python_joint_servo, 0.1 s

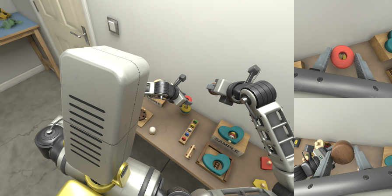R joints 109 66 -69 110 -85 79 -135, 471 -236 306, 65 34 -68, 19 -94 -29, 48. L joints 80 6 -71 90 -131 68 38, 527 -140 138, 56 -52 -64, -69 -73 -1, 54. Torso joints 362. Base. Camera -24 -142 736, 60 24 -77, 41 -91 3
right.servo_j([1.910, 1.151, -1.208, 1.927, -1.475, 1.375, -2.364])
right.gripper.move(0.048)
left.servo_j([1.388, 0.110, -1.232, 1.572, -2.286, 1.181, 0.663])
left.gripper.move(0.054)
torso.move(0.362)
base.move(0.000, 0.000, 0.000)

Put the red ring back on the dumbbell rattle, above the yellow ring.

right.servo_j([1.910, 1.151, -1.207, 1.927, -1.474, 1.375, -2.364])
right.gripper.move(0.030)
left.servo_j([1.377, 0.075, -1.246, 1.499, -2.301, 1.139, 0.639])
left.gripper.move(0.048)
